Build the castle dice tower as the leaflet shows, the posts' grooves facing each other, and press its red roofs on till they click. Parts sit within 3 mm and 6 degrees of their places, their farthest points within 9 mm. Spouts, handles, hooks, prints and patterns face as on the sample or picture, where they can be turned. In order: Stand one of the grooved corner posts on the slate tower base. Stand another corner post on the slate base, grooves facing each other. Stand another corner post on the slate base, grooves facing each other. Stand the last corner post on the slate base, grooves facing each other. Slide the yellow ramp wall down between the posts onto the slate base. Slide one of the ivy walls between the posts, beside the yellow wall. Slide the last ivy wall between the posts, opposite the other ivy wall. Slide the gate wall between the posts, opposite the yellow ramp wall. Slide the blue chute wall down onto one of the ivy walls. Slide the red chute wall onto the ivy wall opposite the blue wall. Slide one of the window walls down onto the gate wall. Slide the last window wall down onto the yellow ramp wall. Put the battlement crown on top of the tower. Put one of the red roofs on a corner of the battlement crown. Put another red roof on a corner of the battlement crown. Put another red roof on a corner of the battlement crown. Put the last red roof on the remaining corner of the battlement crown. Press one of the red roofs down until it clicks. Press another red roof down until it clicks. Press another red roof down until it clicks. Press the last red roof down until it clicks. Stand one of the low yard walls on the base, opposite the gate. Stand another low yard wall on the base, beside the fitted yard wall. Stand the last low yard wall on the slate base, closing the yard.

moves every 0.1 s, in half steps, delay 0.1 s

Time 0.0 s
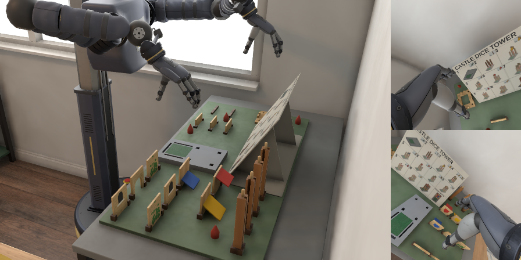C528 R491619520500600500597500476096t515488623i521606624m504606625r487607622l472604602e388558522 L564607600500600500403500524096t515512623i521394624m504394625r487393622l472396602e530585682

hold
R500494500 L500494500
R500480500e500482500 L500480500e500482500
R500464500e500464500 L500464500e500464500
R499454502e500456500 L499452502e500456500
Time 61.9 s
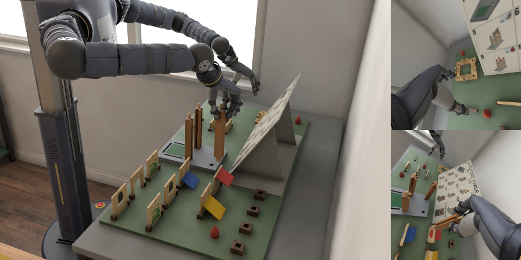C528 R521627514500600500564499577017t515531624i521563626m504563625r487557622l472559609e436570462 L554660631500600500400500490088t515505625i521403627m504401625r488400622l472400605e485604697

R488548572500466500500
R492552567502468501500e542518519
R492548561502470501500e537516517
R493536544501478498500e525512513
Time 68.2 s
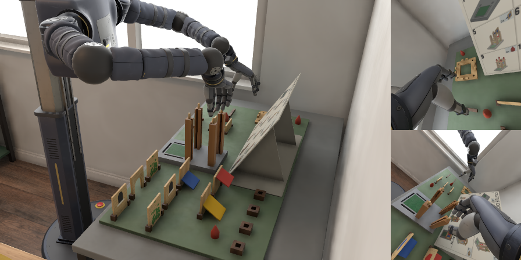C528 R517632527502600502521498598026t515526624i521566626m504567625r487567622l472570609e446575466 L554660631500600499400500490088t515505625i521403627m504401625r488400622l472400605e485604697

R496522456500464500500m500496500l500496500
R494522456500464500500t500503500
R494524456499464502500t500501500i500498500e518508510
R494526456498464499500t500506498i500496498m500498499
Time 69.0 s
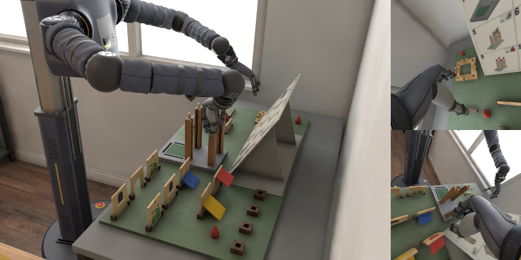C528 R515642507500600501465499594012t515534623i521560625m504561625r487563622l472565609e453581471 L554660631500600500400500490088t515505625i521403627m504401625r488400622l472400605e485603697

R493524458498464499500
R494526456498464499500i500504501
R496526456497464501500e523504520
R496524456497464501500e523502520
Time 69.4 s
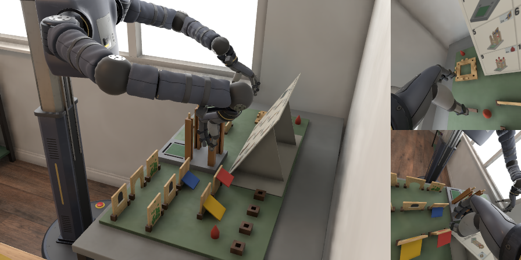C528 R514648497500600501441499581015t515532624i521562625m504562625r487563622l472565609e458583475 L554660631500600500400500490088t515505625i521403627m504401625r488400622l472400605e485603697

R495524458498462499500e523510519
R493526458500464500500e521512518
R494526456500464500500e517508518
R494526456498464499500
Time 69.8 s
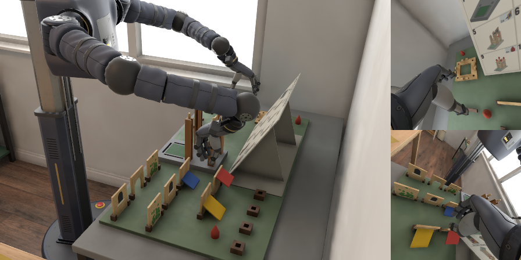C528 R513654486500600501419499558016t515532624i521562625m504562625r487563622l472565609e462585479 L554660631500600500400500490088t515505625i521403627m504401625r488400622l472400605e485604697

R496528456498464499500
R496530456498464499500
R495532460498466499500
R495530471500474500500
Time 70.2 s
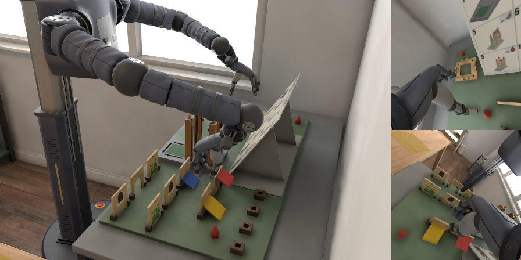C528 R512660478500600500407500537016t515532624i521562625m504562625r487563622l472565609e465589482 L554660631500600500400500490088t515505625i521403627m504401625r488400622l472400605e485604697

R498524482500484500500
R498514493
hold
hold
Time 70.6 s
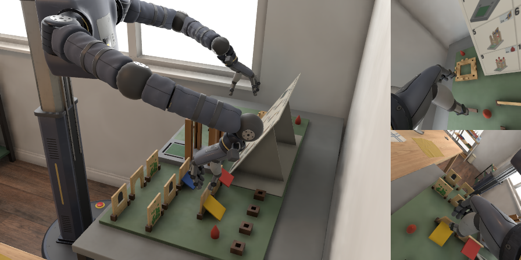C528 R512664474500600500404500527016t515532624i521562625m504562625r487563622l472565609e466591484 L554660631500600500400500490088t515505625i521403627m504401625r488400622l472400605e485604697

hold
hold
R501512498
R503526499
R501530503498498499500e503524510
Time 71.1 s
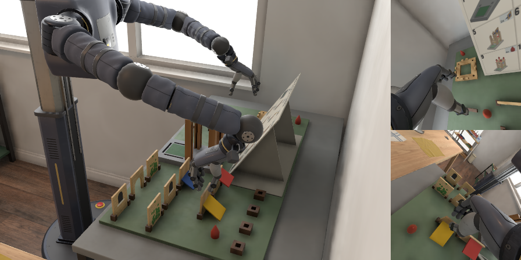C528 R512668474500600500404500527016t515532624i521562625m504562625r487563622l472565609e467592485 L554660631500600500400500490088t515505625i521403627m504401625r488400622l472400605e485604697

R499524502e494530504
R499514497e495522502
R498504499500502500500
R500500500
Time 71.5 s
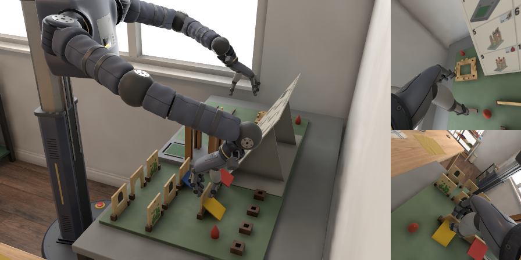C528 R512670474500600500404500527016t515532624i521562625m504562625r487563622l472565609e466597486 L554660631500600500400500490088t515505625i521403627m504401625r488400622l472400605e485604697

Rt500505500i500497500m500497500r500495500l500495500
Ri500496500m500496500r500494500l500494500
Rt500505500i500496500m500496500r500494500l500494500
Rt500505500i500501500m500496500r500494500l501494500
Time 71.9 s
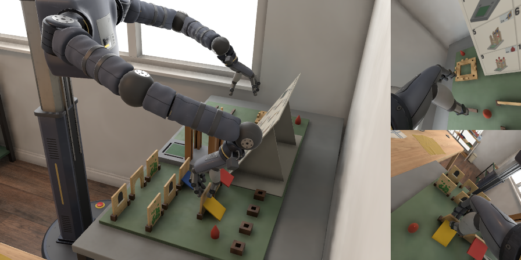C528 R512670474500600500404500527008t515536624i521560626m504559625r487557622l472560610e466597486 L554660631500600500400500490088t515505625i521403627m504401625r488400622l472400605e485604697

Rt500504500i500501500m500496500r500494500l501494500
Rt500505500m500498500r500495499l500495500
Rt500501500i500499500m499500500r500498499l500499500
Rt500506498i500496499m500499499
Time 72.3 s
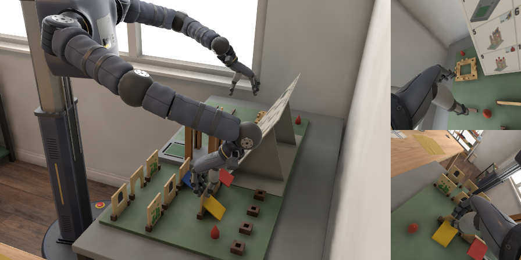C528 R512670474500600500404500527005t515539625i521560626m504557626r487554623l472554610e466597486 L554660631500600500400500490088t515505625i521403627m504401625r488400622l472400605e485604697

Rt501511495i500493498m500497498
Rt501513494i499493497m501496498r501497499
Rt501512495i499494498
Rt501513495i499494498m500495498r501496498
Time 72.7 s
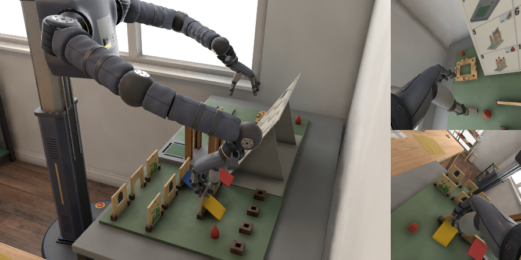C528 R512670474500600500404500527002t515541624i521558625m504557625r487555622l472555610e466597486 L554660631500600500400500490088t515505625i521403627m504401625r488400622l472400605e485604697

hold
Ri500494498m500496499
hold
R500496500
R500482500
